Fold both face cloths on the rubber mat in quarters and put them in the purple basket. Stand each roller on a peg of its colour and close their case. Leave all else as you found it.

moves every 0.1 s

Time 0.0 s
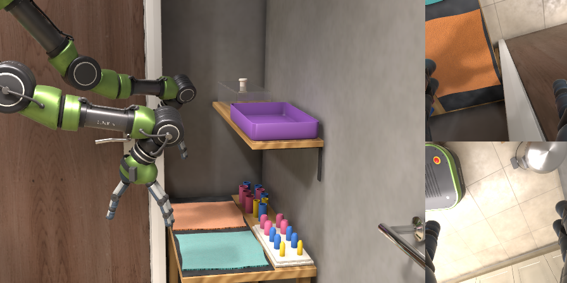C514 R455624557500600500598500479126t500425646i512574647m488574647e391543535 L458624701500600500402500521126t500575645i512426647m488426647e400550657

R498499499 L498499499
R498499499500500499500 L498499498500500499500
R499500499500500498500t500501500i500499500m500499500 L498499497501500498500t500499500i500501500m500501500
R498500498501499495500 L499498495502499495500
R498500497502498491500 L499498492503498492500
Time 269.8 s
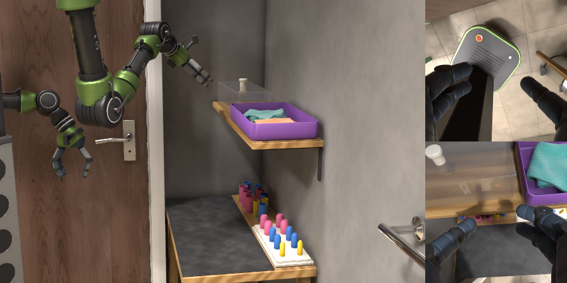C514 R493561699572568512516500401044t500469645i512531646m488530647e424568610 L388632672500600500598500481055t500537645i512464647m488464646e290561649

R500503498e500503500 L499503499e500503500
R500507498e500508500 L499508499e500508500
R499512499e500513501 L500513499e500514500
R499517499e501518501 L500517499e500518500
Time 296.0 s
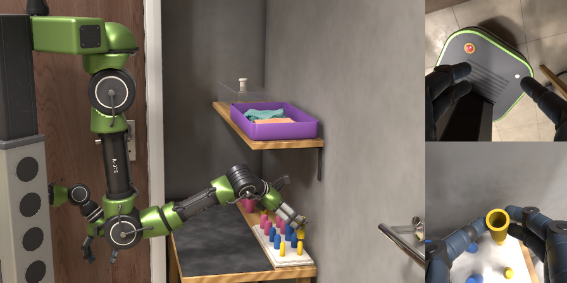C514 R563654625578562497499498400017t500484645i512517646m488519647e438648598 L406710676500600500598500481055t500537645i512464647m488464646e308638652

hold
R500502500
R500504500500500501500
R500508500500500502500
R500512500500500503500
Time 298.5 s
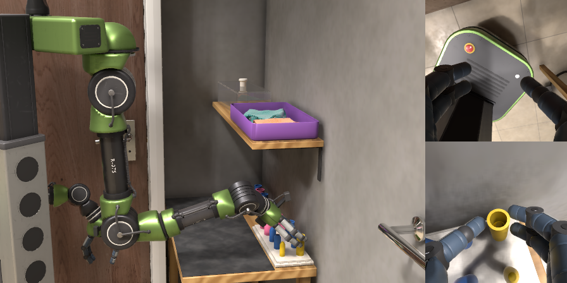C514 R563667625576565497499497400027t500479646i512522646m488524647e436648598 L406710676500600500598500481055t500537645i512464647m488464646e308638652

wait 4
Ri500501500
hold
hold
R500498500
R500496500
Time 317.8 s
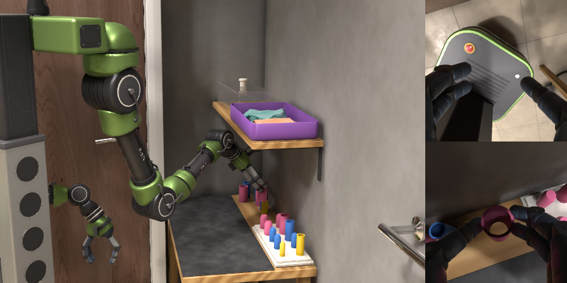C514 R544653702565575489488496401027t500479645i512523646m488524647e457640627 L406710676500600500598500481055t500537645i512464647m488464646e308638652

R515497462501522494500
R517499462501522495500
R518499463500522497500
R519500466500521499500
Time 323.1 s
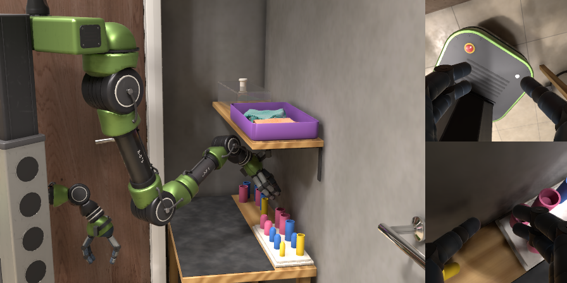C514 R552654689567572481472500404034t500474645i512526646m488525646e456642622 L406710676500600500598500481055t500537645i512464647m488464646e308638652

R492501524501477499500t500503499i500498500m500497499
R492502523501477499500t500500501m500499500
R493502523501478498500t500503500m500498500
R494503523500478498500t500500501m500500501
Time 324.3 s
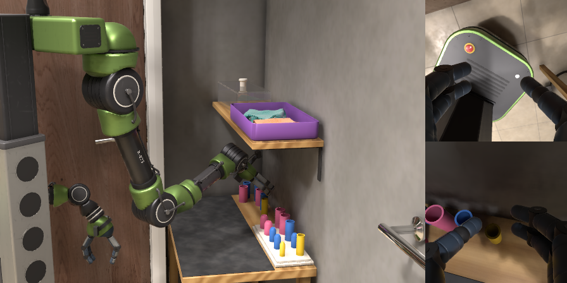C514 R546660714566567533544500410032t500475646i512525646m488524647e457642620 L406710676500600500598500481055t500537645i512464647m488464646e308638652

R497522508
R498523503500496500500
R499522500
R499519499
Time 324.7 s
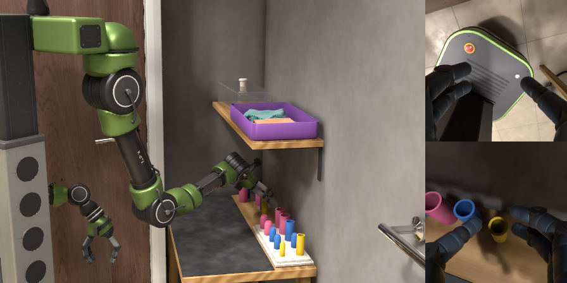C514 R546668715565567536549500413032t500475646i512525646m488524647e457642620 L406710676500600500598500481055t500537645i512464647m488464646e308638652

R499516499
R499512499
R499508499
R500504500
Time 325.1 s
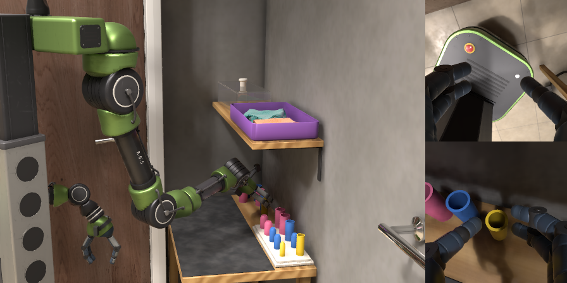C514 R546672715565567536549500413032t500475646i512525646m488524647e457642619 L406710676500600500598500481055t500537645i512464647m488464646e308638652

R500502500
hold
hold
Rt500504500i500497501m500495500
Rt500505500i500496501m500494500
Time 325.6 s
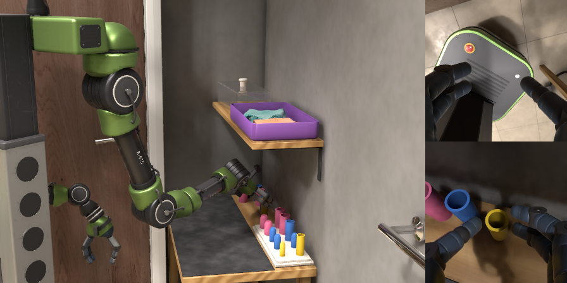C514 R546673716565567536549500413031t500476646i512524646m488524647e457642619 L406710676500600500598500481055t500537645i512464647m488464646e308638652

Rt500505500i500495500m500494499
Rt500505500i500494500m500494500
Rt500505500i500494500m500494500
Rt500501500i500495500m500499500
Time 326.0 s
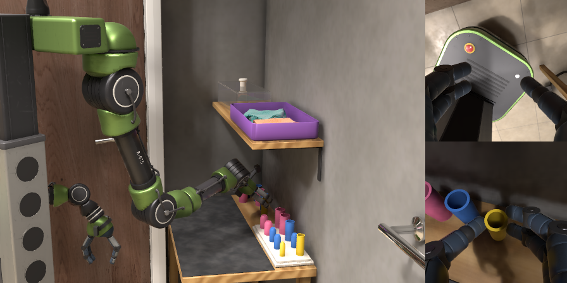C514 R546673715565567536549500413019t500481646i512518647m488518647e457642619 L406710676500600500598500481055t500537645i512464647m488464646e308638652

Ri500494500m500500499
Rt500504499i500498499m500496499
Rt500508497i500497498m500493498
Rt500509497i500497498m500493498
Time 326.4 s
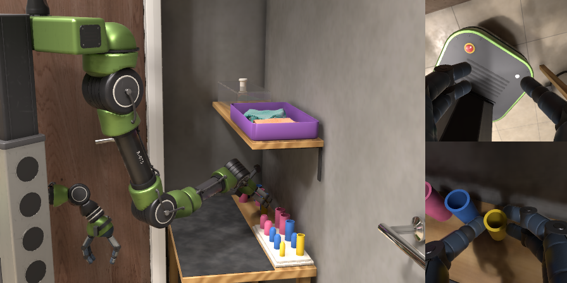C514 R546673715565567536549500413018t500481646i512516647m488517647e457642619 L406710676500600500598500481055t500537645i512464647m488464646e308638652

Ri500496498
Rt500507498m500493498
hold
hold
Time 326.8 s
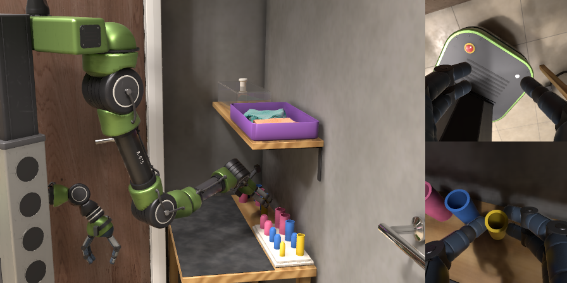C514 R546673715565567536549500413017t500482645i512516646m488517647e457642619 L406710676500600500598500481055t500537645i512464647m488464646e308638652

R500496499
R500492499499500500500
R500483499497500501500
R501476498495500502500
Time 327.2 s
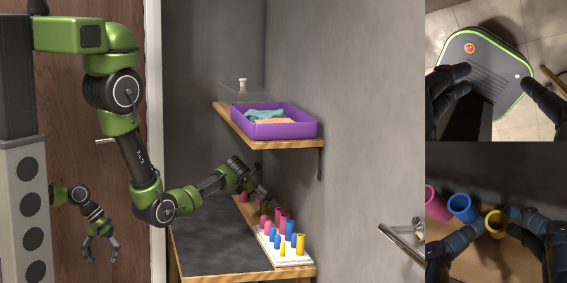C514 R546669715564568535549499413017t500482645i512516646m488517647e457642620 L406710676500600500598500481055t500537645i512464647m488464646e308638652

R501468493495502501500
R501465486496503501500
R500465476498505500500
R501468468499505500500
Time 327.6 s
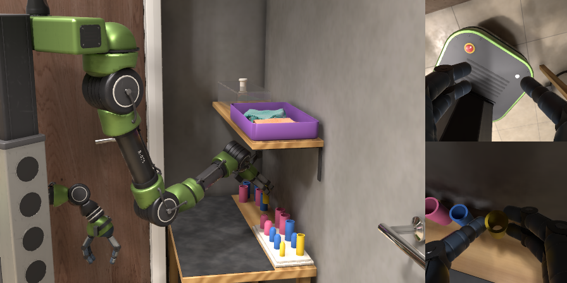C514 R546658710565570530546496411017t500482645i512516646m488517647e459642621 L406710676500600500598500481055t500537645i512464647m488464646e308638652

R501473461500506500500
R501478458501507500500t500508497i500495498m500492497
R501483456501507500500i500494498m500491497
R501488455501507500500t500509497
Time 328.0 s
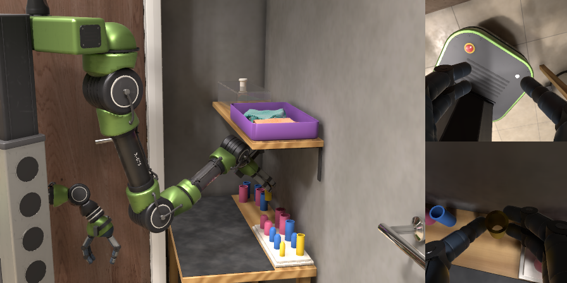C514 R547651696567570526539497408017t500483645i512516646m488517647e455644615 L406710676500600500598500481055t500537645i512464647m488464646e308638652

R502492454500507500500
R502496453500508500500t500506498i500496499m500493498
R502498453500508500500
R501499453500508500500
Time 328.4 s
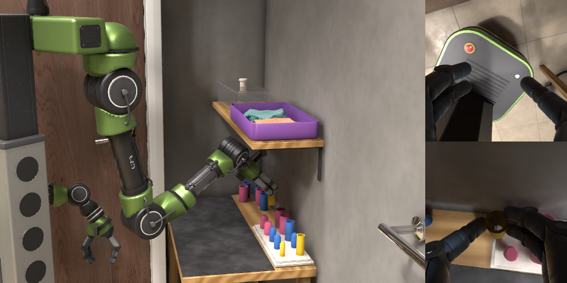C514 R548650680569570520531497405017t500483645i512516646m488517647e450646608 L406710676500600500598500481055t500537645i512464647m488464646e308638652

R501499453500508500500
R501499453499508500500
R501499453499508500500
R501499453500508499500
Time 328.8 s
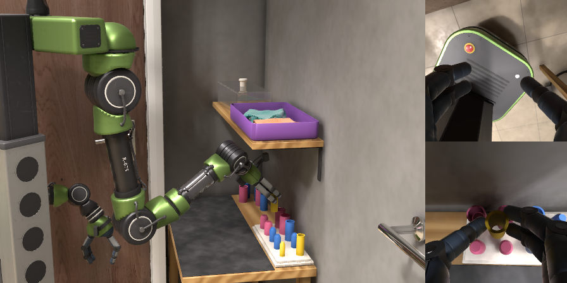C514 R548650663570570513522497403017t500483645i512516646m488517647e445647603 L406710676500600500598500481055t500537645i512464647m488464646e308638652

R501500453500508500500
R502499453500508500500
R502499453499508500500
R501500453499508500500
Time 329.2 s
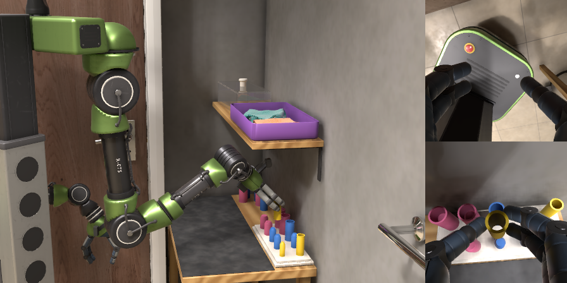C514 R549649647571570507513497401017t500483645i512516646m488517647e439648599 L406710676500600500598500481055t500537645i512464647m488464646e308638652

R501500453500508500500
R501501453500508500500
R502501455500508499500
R501502459500507500500
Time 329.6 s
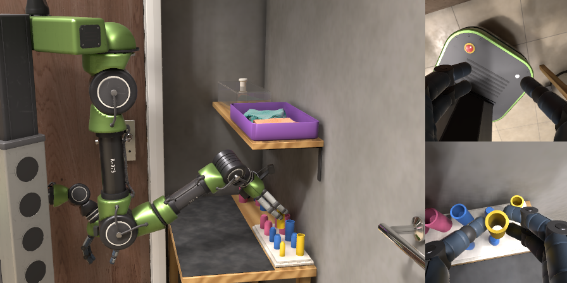C514 R549650631571570501504497400017t500483645i512516646m488517647e435648598 L406710676500600500598500481055t500537645i512464647m488464646e308638652

R501505467499506500500
R501509476499504500500
R500510484
R500508490500502500500
